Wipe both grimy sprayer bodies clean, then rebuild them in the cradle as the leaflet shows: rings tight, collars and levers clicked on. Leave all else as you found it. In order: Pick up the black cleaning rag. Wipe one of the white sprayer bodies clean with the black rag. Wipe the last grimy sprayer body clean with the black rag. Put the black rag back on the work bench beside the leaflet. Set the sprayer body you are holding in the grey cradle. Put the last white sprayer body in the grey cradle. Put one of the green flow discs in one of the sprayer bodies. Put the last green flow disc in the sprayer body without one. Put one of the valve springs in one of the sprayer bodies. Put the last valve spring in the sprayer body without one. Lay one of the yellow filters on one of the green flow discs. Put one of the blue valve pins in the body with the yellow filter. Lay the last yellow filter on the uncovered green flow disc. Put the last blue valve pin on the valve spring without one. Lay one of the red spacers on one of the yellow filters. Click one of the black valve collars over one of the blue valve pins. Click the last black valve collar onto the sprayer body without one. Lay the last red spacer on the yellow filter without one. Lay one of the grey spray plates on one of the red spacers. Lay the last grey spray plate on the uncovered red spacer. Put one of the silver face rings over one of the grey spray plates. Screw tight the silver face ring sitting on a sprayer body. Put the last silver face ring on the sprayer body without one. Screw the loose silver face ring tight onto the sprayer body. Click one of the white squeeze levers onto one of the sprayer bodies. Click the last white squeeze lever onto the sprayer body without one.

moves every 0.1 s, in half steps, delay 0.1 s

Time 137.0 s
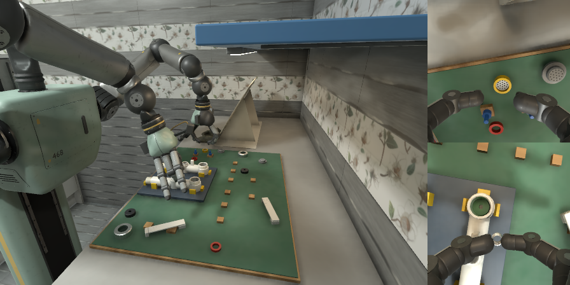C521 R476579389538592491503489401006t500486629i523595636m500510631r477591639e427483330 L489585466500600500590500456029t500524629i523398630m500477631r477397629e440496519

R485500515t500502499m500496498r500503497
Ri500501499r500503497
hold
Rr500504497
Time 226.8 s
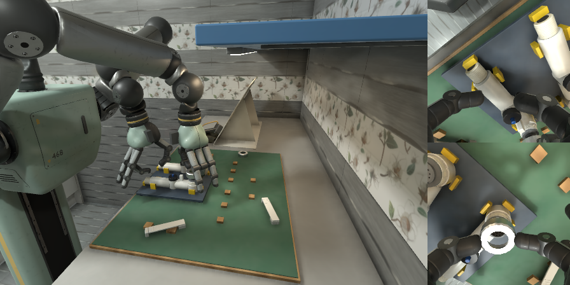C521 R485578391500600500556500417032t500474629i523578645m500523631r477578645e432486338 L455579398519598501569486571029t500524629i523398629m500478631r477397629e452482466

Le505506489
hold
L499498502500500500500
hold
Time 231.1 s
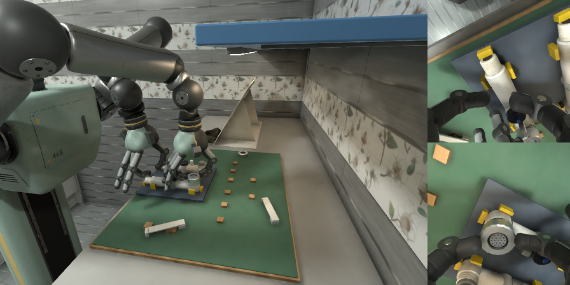C521 R485582391500600500406500465032t500473629i523578645m500523630r477578645e437493335 L455580397518598500564488576017t500519629i523398629m500485631r477397629e452482465

Lt500496500m500505500
Rt500499500i500509495m500501500r500509495 Lt500496500
Ri500517491r500517491 Lt500496500m500502500
Rt500501500i500517490r500517490 Lt500496500
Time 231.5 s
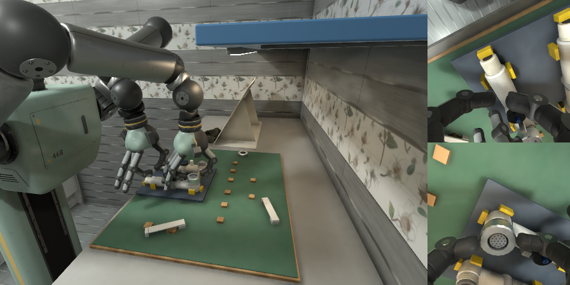C521 R485582391500600500406500465036t500471629i523586641m500525630r477586641e437493335 L455580397518598500564488576007t500515629i523398629m500490631r477397629e452482465

Ri500513491r500513491 Lt500499499i500501501m500503499r500501501
Ri500509493r500509493 L498500499t500499499i500499500m500501500r500500501
R497500501500494500500i500507494r500507494 L498508499
R498500499500482500500r500505496 L496516498t500498500m500499500
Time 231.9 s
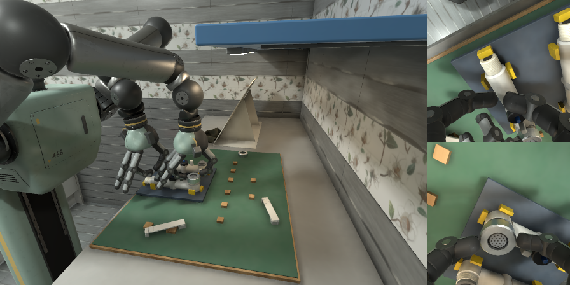C521 R485582391500600500407500463036t500472629i523601631m500525630r477600631e437493335 L455581397518598500564488576004t500513629i523397629m500491630r477397629e452482465

R498498499498450499500e491484511 L497516501
R498498499498418499500 L497512501m500499500r500499499
R497498501498404499500 L497510501
R497498501498400499500 L497510501
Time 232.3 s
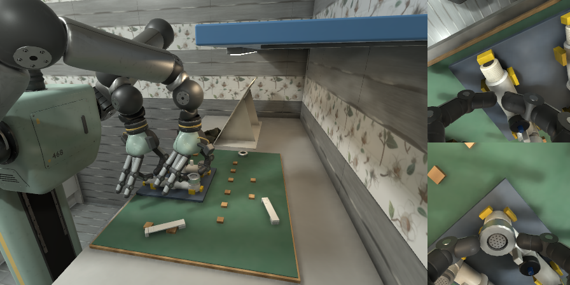C521 R486582391501600499438500421036t500472629i523602629m500525630r477603629e434489337 L455584397518598500564488576004t500512629i523398630m500490630r477399630e454484464

R498498499498398499500
R498498499498402499500m500501501e484478519 Lr500498498
R498500499497402501500 Lm500499501
R497500501497402501500
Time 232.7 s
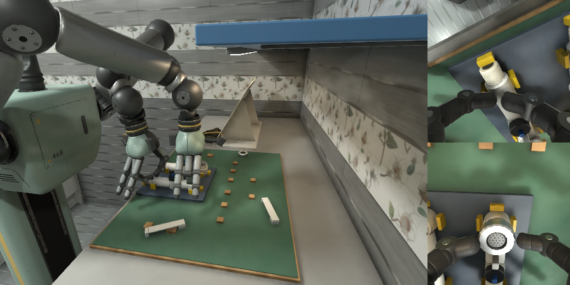C521 R486582391501600498501498400036t500472629i523602629m500526630r477603629e432485340 L455584397518598500564488576003t500512629i523398630m500491630r477399631e454484463

R497500501497400501500 L498500499
R500498500498406499500t500501501
R498498499498444499500 Lm500499502
R498498499
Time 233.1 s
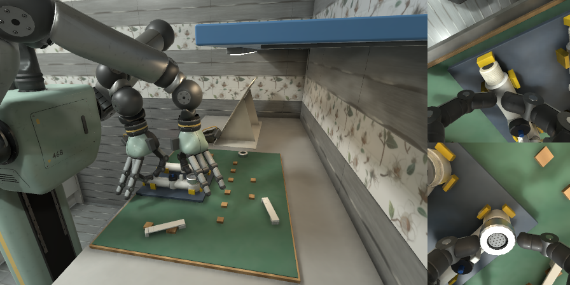C521 R486582391502600497567496426037t500472629i523602629m500526631r477603629e427480345 L455584397518598500564488576003t500512629i523398630m500491630r477399631e454484463

R498500499500498500500t500501500
Lm500498502
Rm500498500
R498498499500506500500m500499499 Lm500497502
R500498500500512500500t500503499i500499501m500496499r500498502
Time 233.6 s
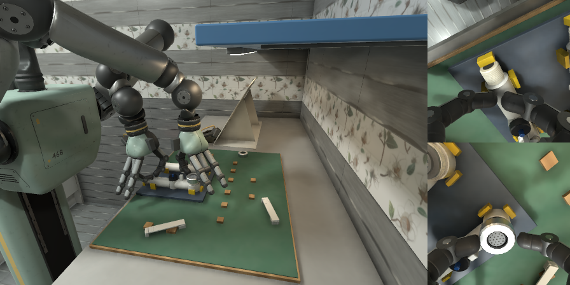C521 R486582391502600497568497426036t500472629i523602629m500526631r477603629e427480345 L455584397518598500564488576003t500512629i523398630m500491630r477399631e454484463

R500500500500518500500t500504498i500496503m500495498r500495504
R498500499500530500500i500495504r500494505
R498498499500562500500t500504499i500494504m500496499r500495504 Lm500497502
R498498499500592500500i500496504r500494505
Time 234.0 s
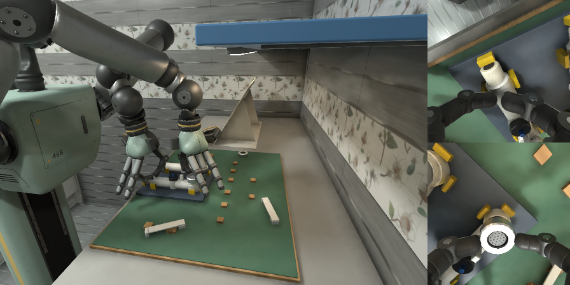C521 R486582391501600497551497414033t500473629i523598632m500523630r477598633e429482344 L455584397518598500564488576003t500512629i523398630m500491630r477399631e454484463

R498500499500608500500i500496503r500494504
R498500499500614500500i500496503m500495498r500496503e520524489 Lm500497502
R496500498500618500500i500494504r500499500
R496500498498614499500i500495503r500498501 Lm500496503
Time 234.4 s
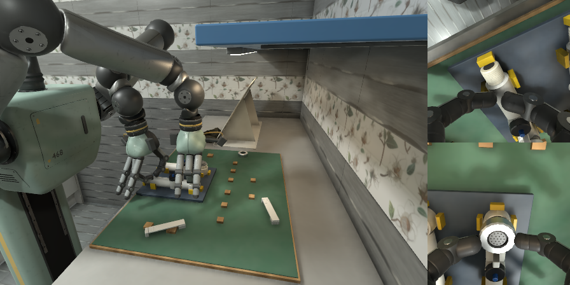C521 R485582391499600497471497404032t500473629i523593636m500523630r477592638e433487341 L455584397518598500564488576003t500512629i523398630m500490630r477399631e454484463

R498500499500616500500
R498500499500608500500t500505498i500497502m500494498r500496503
R498500499499566502500i500496503r500494503
Rt500506498i500495503m500492497r500494503
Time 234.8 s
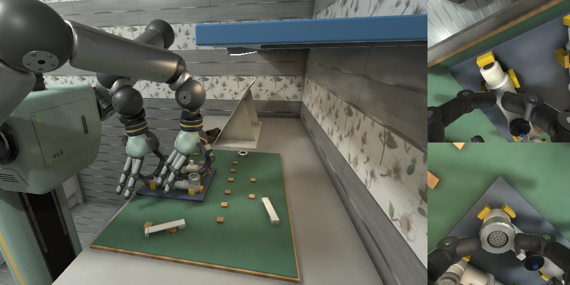C521 R485582391497600499411497455032t500473629i523589639m500523630r477589639e437493338 L455584397518598500564488576004t500512629i523398630m500490630r477399631e454484464

R498500499500502500500i500493504r500495503
Ri500494503r500494503
Rt500504499m500493498r500496502
R496500498500494500500t500501499i500501499m500498499r500500499 L498504499
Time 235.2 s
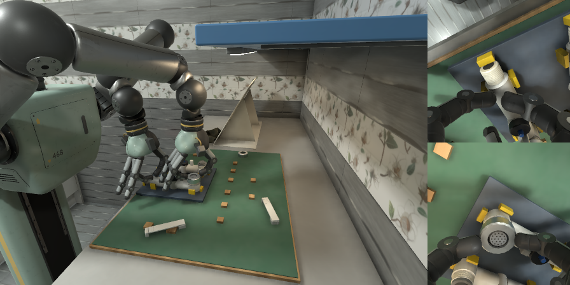C521 R485582391497600499409496459032t500474629i523582643m500523630r477582643e437493337 L455584397518598500564488576004t500512629i523398630m500490631r477399631e454484463

R496502498500482500500t500499500i500504498m500501500r500504498 L497506501
R498502499501450498500r500504498
R498500499501420498500t500499500m500502500
R498498499501406498500t500499500e484476513
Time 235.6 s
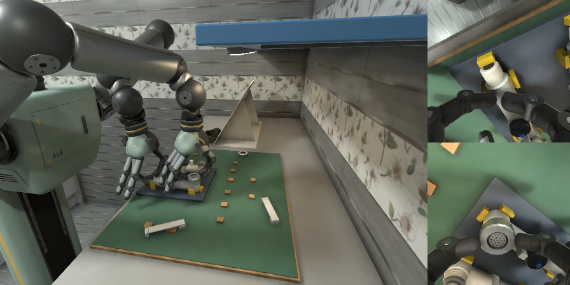C521 R485582391498600498423497436034t500472629i523585642m500524630r477585642e436491338 L455584397518598500564488576004t500512629i523398630m500490630r477399631e454484463

R498498499503404499500
R497498501500404500500t500499500
R500498500500404500500
R500498500501406498500 Lm500496504
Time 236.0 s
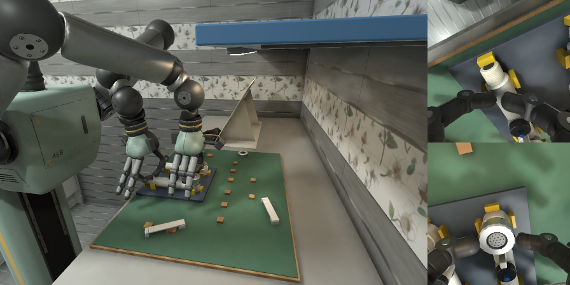C521 R485582391499600498477498403036t500472629i523585641m500525630r477585641e433487340 L455584396518598500564488576004t500512629i523398630m500490630r477399631e454484463

R498498499499406497500i500503498m500501500r500503498
R499498502498404499500t500501500i500509494r500509494e480476522
R499500502498412499500i500511493r500510494 Lt500500501
R499498502498446499500i500510493r500509494
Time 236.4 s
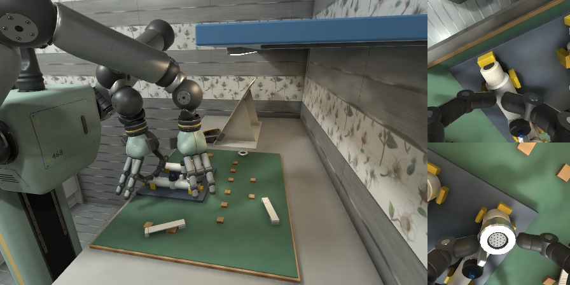C521 R486582391502600497555497416037t500471629i523590638m500526630r477590638e428481345 L455584396518598500564488576004t500512629i523398630m500490630r477399631e454484463

R498498499500480500500i500508494r500507495
Rr500506495
Ri500504497r500506496
Ri500503498
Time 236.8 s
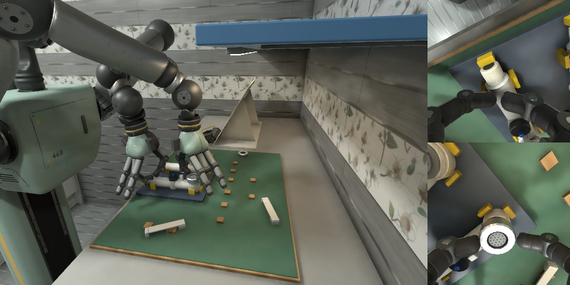C521 R486582391502600497568497427036t500472629i523599632m500526630r477598633e427480345 L455584397518598500564488576004t500511629i523398630m500490630r477399631e454484463

Ri500502498m500499500r500503498
R499498502500504500500i500501499
R498498499500510500500t500502500i500499500m500497499r500499501
R498500499500518500500t500505499i500499501m500494498r500496503
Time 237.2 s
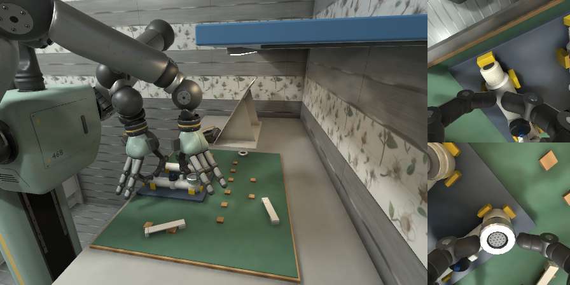C521 R486582391502600497567497426036t500472629i523600631m500525630r477603629e427480345 L455584397518598500564488576004t500511629i523398630m500490630r477399631e454484463

R498500499500530500500t500506498i500496504m500492497r500493506 Lt500501501m500495505
R498498499500562500500t500503499i500496503m500497499r500494505
R498498499500594500500t500504499i500496503m500496499r500494505
R498500499500612500500t500505498i500495503m500494498r500494504
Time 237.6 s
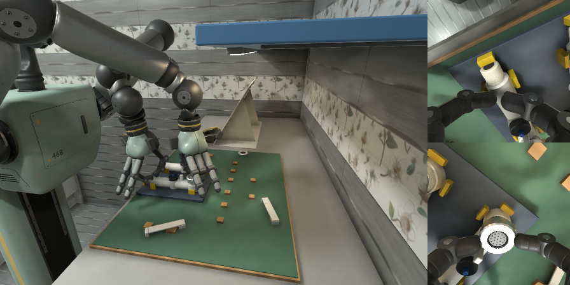C521 R485582391501600497544497410032t500473629i523596635m500523630r477597634e429482344 L455584397518598500564488576003t500512629i523398630m500490630r477399631e454484463

R498500499500614500500t500506498i500494504m500493497
R498500499498614499500i500493504m500492497r500496503
R498500499500616500500i500493504r500493504
R498500499500618500500i500493504
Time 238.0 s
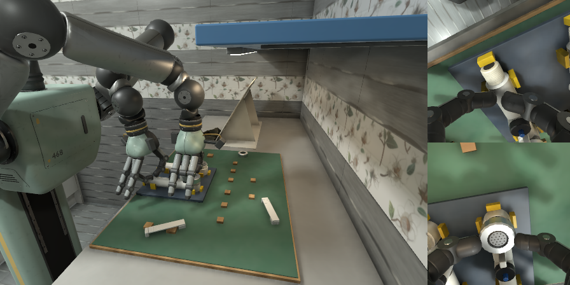C521 R485582391498600497451497413032t500474629i523588640m500523630r477591638e435490339 L455584397518598500564488576003t500512629i523398630m500490631r477399631e454484463

R498500499499610502500i500493504r500496502e515524489 Lm500494504
R498500499499566502500i500493503r500496502
R498500499500522500500r500495502 Lt500501500
hold
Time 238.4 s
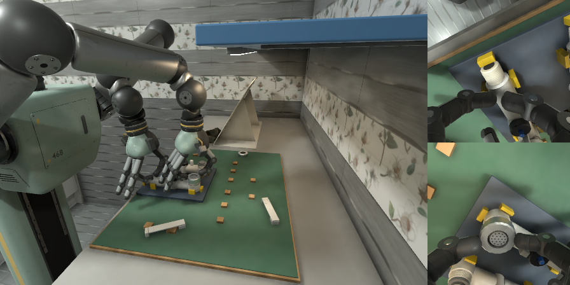C521 R485582391496600499410496458032t500474629i523581644m500523630r477585642e437493338 L455584397518598500564488576004t500512629i523398630m500490630r477399631e454484463

Ri500499501r500496502
Rt500505499m500494498
R499500497500494500500t500502499m500498499r500501500
R499500497500482500500t500499500i500500499m500501500r500502499 Lt500499500
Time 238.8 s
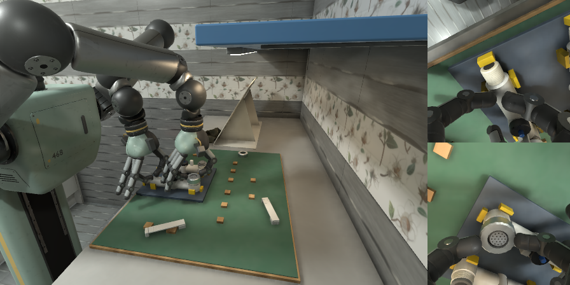C521 R485582391497600499409497459032t500474629i523578645m500523630r477579644e437493337 L455584397518598500564488576004t500512629i523398630m500490630r477399631e454484463

R497500497500452500500i500500499
R498500499501420498500t500498500m500501500 Lm500494505
R497500501501406498500m500502500
R497500501501404498500t500499500m500501500
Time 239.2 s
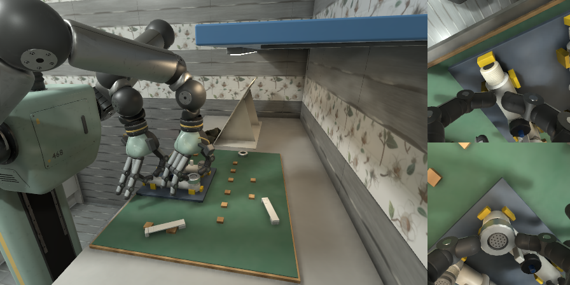C521 R485582391498600498436497424034t500472629i523578644m500524630r477581644e435489339 L455584396518598500564488576004t500512629i523398630m500490630r477399631e454484463

R497500501501404498500
R500498500501402498500
R500498500500402500500e482476518
R499498502498404499500i500502500m500501500r500501499
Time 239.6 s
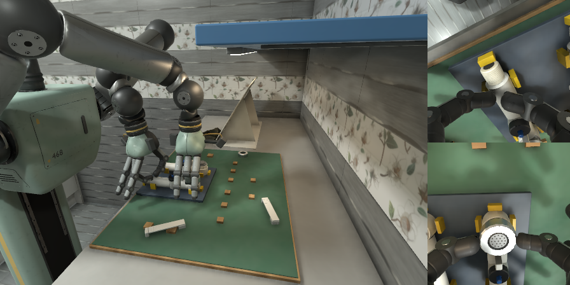C521 R486582391500600498504498400036t500472629i523578644m500525630r477581643e431484342 L455584396518598500564488576004t500511629i523398630m500490631r477399631e454484463

R499498502498406499500i500507497r500506497
R499498502498412499500i500508497r500507496
R500498500500444500500t500501500i500512493r500511493
R498498499i500513491r500512492
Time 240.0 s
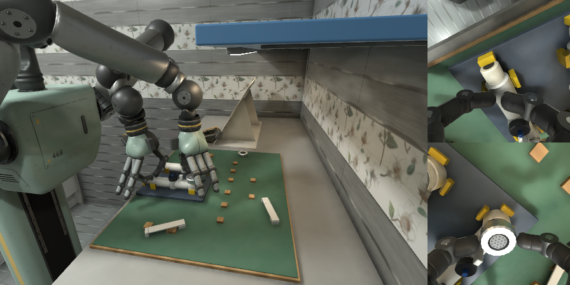C521 R486582391502600497561497420037t500471629i523584642m500526630r477586641e428481345 L455584396518598500564488576004t500511629i523398630m500490631r477399631e454484463

R498500499500498500500i500512492r500511493
Ri500508494r500507495
Ri500507494m500499500r500506495
R497498501500506500500
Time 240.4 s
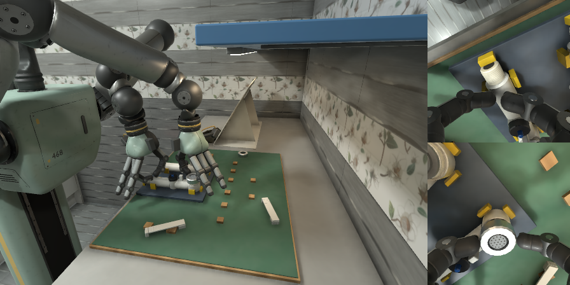C521 R486582391502600497568497427036t500472629i523599633m500526630r477599632e428480345 L455584396518598500564488576004t500511629i523398630m500490631r477399631e454484463

R498498499500512500500t500502500i500504497m500497499r500502498
R498500499500518500500t500505499i500501499m500494498r500496503
R498500499500530500500i500497502m500493498r500494505
R498498499500562500500t500503499i500495504m500496499r500494505
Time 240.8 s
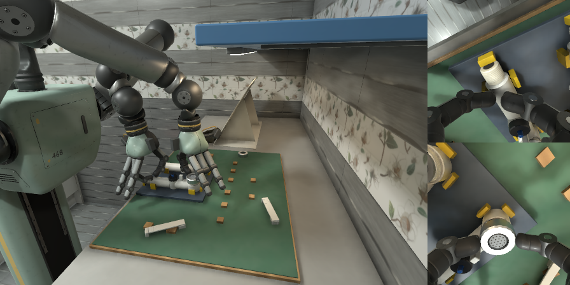C521 R486582391502600497559497419033t500473629i523599632m500524630r477599632e428481344 L455584396518598500564488576004t500511629i523398630m500490631r477399631e454484463

R498500499500592500500t500503499i500494505r500494505 Lm500495504
R498500499500608500500t500504499i500493505m500494498r500493505
R497500501500614500500t500505499i500495503m500493498r500493505
R497500501500618500500t500506498i500497502m500492497r500494504
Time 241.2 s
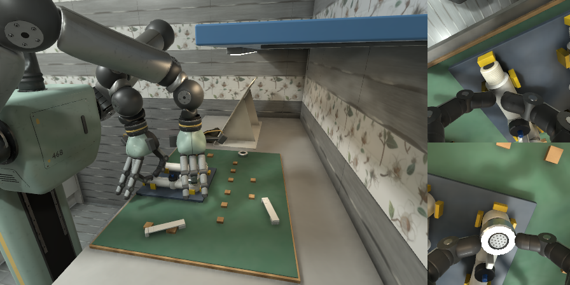C521 R486582391499600497493497400033t500473629i523592638m500524630r477592638e433487341 L455584396518598500564488576004t500511629i523398630m500490631r477399631e454484463

R496500500500616500500i500495503r500494504
R496500500500616500500i500493504m500491497e517524490 Lt500501500
R497500501499608502500
R497500501499568502500
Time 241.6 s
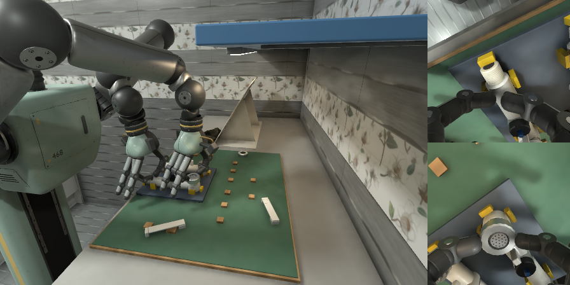C521 R485582391497600498419497442032t500474629i523585642m500524630r477586642e437492338 L455584396518598500564488576004t500511629i523398630m500490630r477399631e454484464

R497500501500522500500i500496502r500499501
Lm500495505
Ri500496502r500500499
Rt500504498i500498501m500494497r500502499
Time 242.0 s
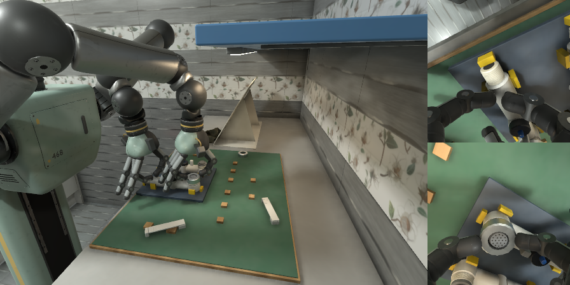C521 R485582391496600499409496459032t500474629i523582644m500524630r477585642e437493337 L455584396518598500564488576004t500512629i523398630m500490630r477399631e454484464

R497500501500494500500t500502499i500501500m500498499r500501499
R497500501500482500500t500499500i500502499m500501500r500502499
R498500499501452498500
R498500499501420498500t500499500m500502500
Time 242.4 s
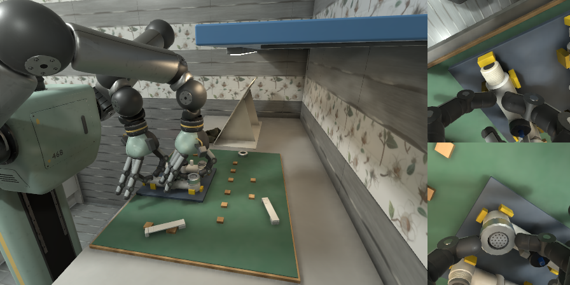C521 R485582391496600499411496454033t500473629i523581644m500524630r477583643e437493338 L455584396518598500564488576004t500512629i523398630m500490630r477399631e454484463

R498500499501406498500t500499500
R498498499501404498500
R500498500501402498500
R500498500501404498500
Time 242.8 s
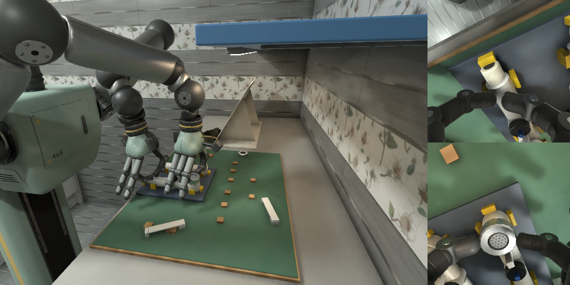C521 R485582390499600498468497405036t500472629i523582643m500525630r477585642e433487340 L455584396518598500564488576004t500512629i523398630m500490631r477399631e454484463

R499500502500404500500i500501499r500501499
R499498502500404500500i500506497r500505497e481476520
R500498500498406499500 L499506502
R500498500499410497500i500507496r500504497 Lm500494505
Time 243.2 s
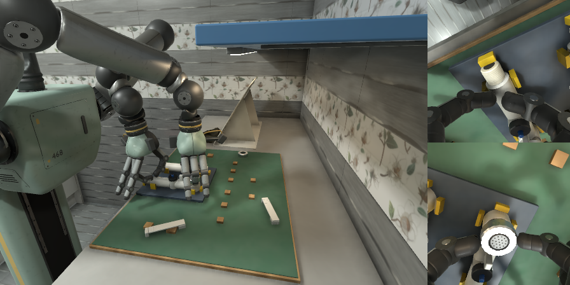C521 R486582391500600498530498405036t500472629i523583643m500525630r477585643e430483343 L455584396518598500564488576004t500512629i523398630m500490631r477399631e454484463

R497500501500442500500t500501500i500509494r500510493
R498498499500480500500i500509493
Ri500507495
hold
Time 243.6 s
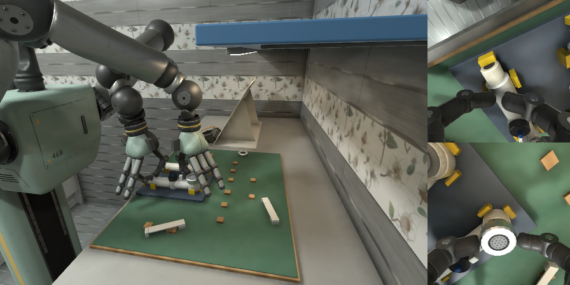C521 R486582391502600497568497427036t500472629i523594636m500525630r477592638e428480345 L455584396518598500564488576005t500512629i523398630m500490631r477399631e454484463

Ri500507494m500499500r500507493
R499500502500506500500
R500500500500512500500t500503499i500503497m500497499r500505496
R498498499500518500500t500505498i500496503m500494498r500501499 Lm500495504
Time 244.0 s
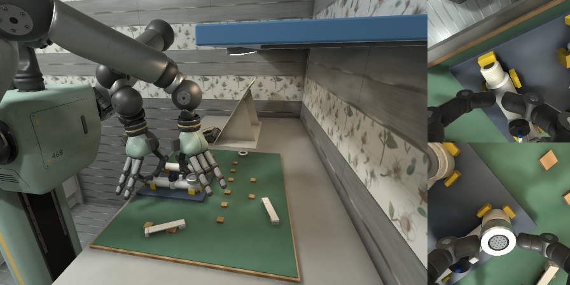C521 R486582391502600497565497424035t500472629i523601630m500525630r477598633e428481345 L455584396518598500564488576005t500512629i523398630m500490631r477399631e454484463

R498498499500530500500t500506498i500494505m500492497r500497502
R498498499500562500500t500504499i500494505m500494498r500494504
R498500499500594500500t500505499i500494505m500492498r500495504
R497500501500610500500i500493505m500492497r500498502 Lt500499500
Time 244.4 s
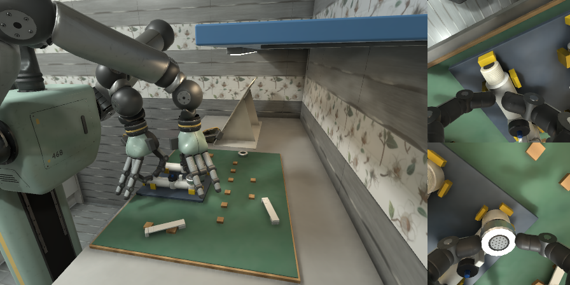C521 R486582390501600497534497406033t500474629i523596635m500524630r477591638e430484343 L455584396518598500564488576005t500512629i523398630m500489631r477399631e454484463

R497500501500614500500i500493504r500499500 Lm500496504
R496500500500616500500t500505498i500493504m500491496
R496500500499616502500i500493504r500498501
R496500500499618502500i500493504r500494503
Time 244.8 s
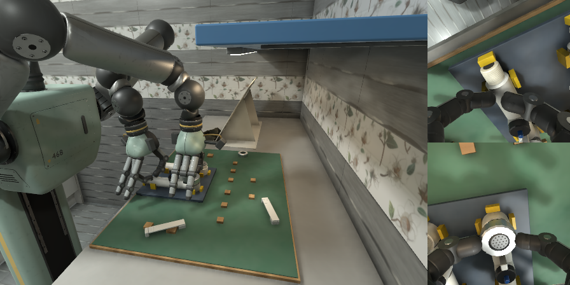C521 R486582390498600497451497413032t500474629i523587640m500524630r477589640e435490339 L455584396518598500564488576004t500511629i523398630m500489630r477399631e454484463

R495500502500608500500i500493504r500493504
R497500503500568500500i500493503 Lt500500501
Rr500495502
R497500503498502499500
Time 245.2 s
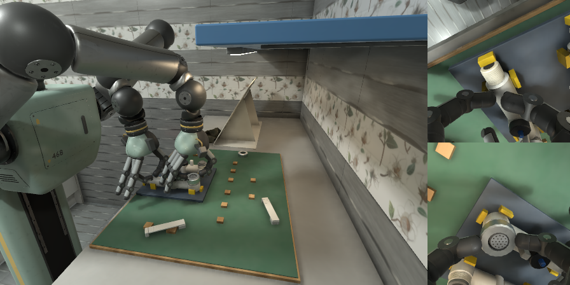C521 R485582390497600499409497459032t500474629i523579644m500524630r477582643e438494337 L455584396518598500564488576004t500511629i523398630m500490630r477399631e454484463

hold
Rr500498501 Lt500501501m500496505
Rt500504499m500494498e498494506
R497500501500492500500t500501499m500498499r500499500
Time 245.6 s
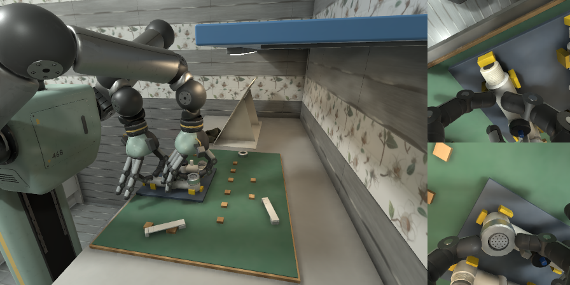C521 R485582391497600498409497459032t500474629i523577645m500524630r477579644e438494337 L455584396518598500564488576004t500511629i523398630m500490630r477399631e454484463

R497500501500482500500t500499500m500501500r500501499e493488508
R497500501502450501500
R498498499503418499500t500499500m500502500
R498498499501406498500 Lm500495504
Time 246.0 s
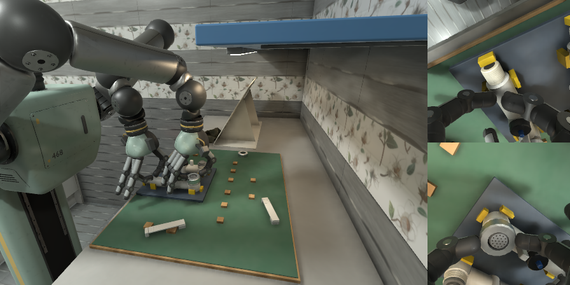C521 R485582391497600498423497436034t500472629i523577645m500524630r477579644e435490339 L455584396518598500564488576004t500512629i523398630m500490631r477399631e454484463

R498498499501404498500i500502499r500502500
R500500500501404498500
R500500500501404498500r500501500e481476516 Lm500495504
R500498500501404498500
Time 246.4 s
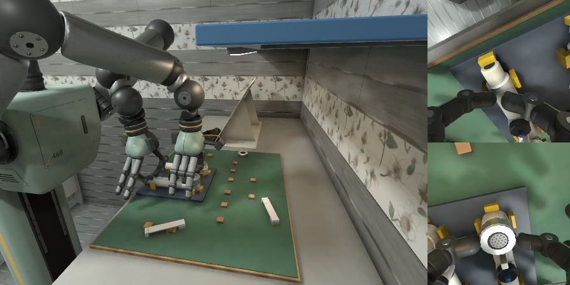C521 R485582391499600498485498401036t500472629i523579644m500525630r477581644e431485342 L455584396518598500564488576004t500512629i523398630m500490631r477399631e454484463

R500498500498404499500
R499498502498404499500 Lm500495504
R499498502498410499500i500503499r500503498
R500498500500444500500
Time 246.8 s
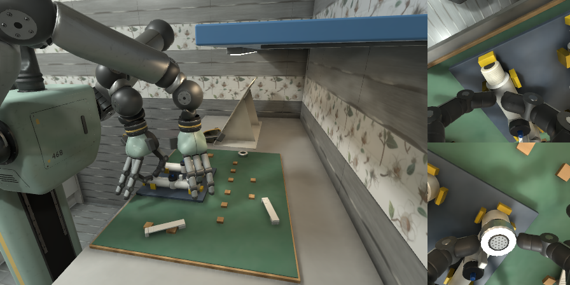C521 R486582391502600497555497416036t500472629i523579644m500525630r477581644e427480346 L455584396518598500564488576004t500512629i523398630m500490631r477399631e454484463

R498500499500482500500i500509495r500508495
Ri500511494r500510494
Ri500510494r500509495
Rt500502500i500516489m500499501r500515489
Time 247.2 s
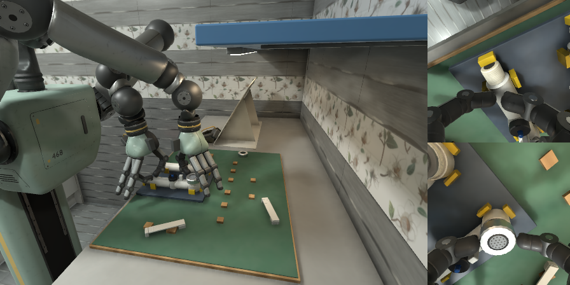C521 R486582390502600497567497426036t500472629i523589639m500525630r477590639e427480346 L455584396518598500564488576004t500512629i523398630m500490631r477399631e454484463

R500498500500504500500t500503500
R500498500500510500500t500503499i500507494m500497499r500507495
R497500501500518500500t500504499i500499501m500494498r500497503
R498500499500530500500t500504498i500494505m500493497r500494505 Lm500495503
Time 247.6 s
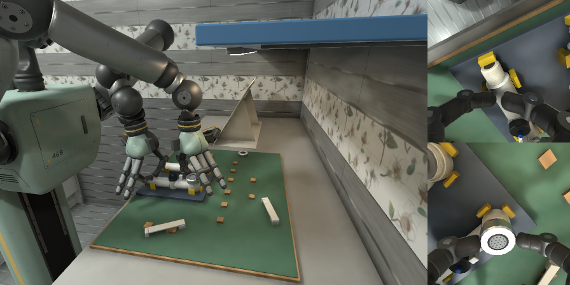C521 R486582391502600497563497423033t500473629i523600631m500524630r477602630e427480346 L455584396518598500564488576004t500512629i523398630m500490631r477399631e454484463

R498500499500562500500t500503499i500495504m500496499r500494505
R498500499500594500500t500504499i500496503m500495499r500495504
R498500499500610500500t500505499i500496503m500494498r500494504
R498500499500614500500t500506498i500495504m500493497r500494504 Lm500495504
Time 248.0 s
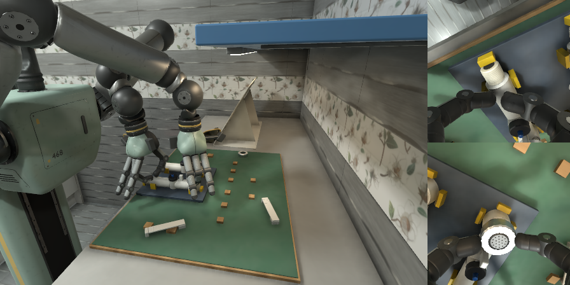C521 R486582391501600497525497403032t500474629i523595636m500523630r477596635e430483344 L455584396518598500564488576004t500511629i523398630m500490630r477399631e454485463

R498500499500614500500i500494504m500492497r500495504
R496500498500616500500r500493504e520524489
R496500500500616500500 Lt500501501
R497500501499608502500i500497502r500497502
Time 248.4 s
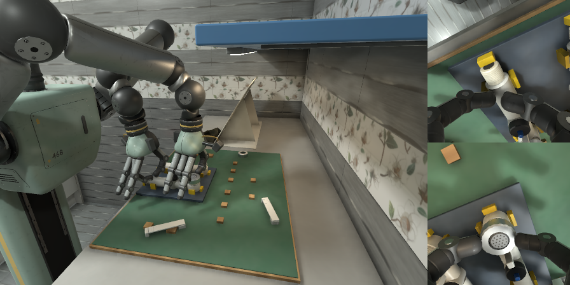C521 R485582391498600498432497426032t500474629i523588640m500523630r477587641e435490339 L455584396518598500564488576004t500511629i523398630m500490630r477399630e454484463

R497500501499566502500i500496502r500496502
hold
Rr500498501 Lt500502501
R497500501500500500500i500497502r500498501
